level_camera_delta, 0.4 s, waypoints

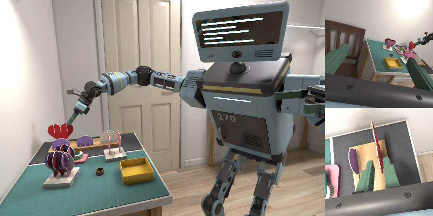R -484 272 998, -58 80 -19, -32 -1 95, 18. L 330 88 497, -100 7 -2, -3 -10 99, 110. Base. Camera 1205, 0 20 98, 100 1 0

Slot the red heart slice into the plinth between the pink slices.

R498515500500500500500 B500500500
